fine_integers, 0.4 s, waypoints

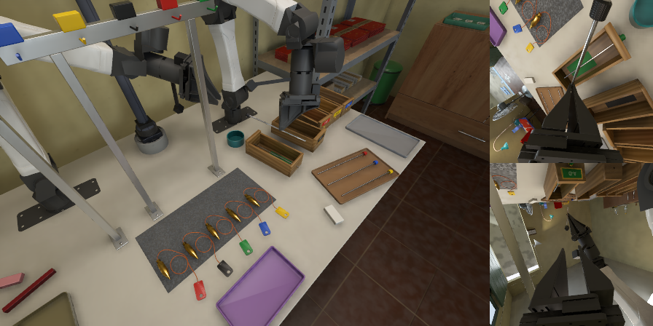R 169 173 969, 75 62 -24, -64 76 -2, 24. L 317 290 905, 29 -22 -93, -71 60 -37, 3. Camera 650 -97 1301, -54 41 -74, 62 78 -2
16862,17251,96852,-6430,17233,4775,2449,31673,28961,90515,-12403,26514,-4963,263

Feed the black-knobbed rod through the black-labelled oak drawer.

17818,18606,96093,-8812,15779,2679,2449,29226,27528,91339,-11686,26779,-5836,0
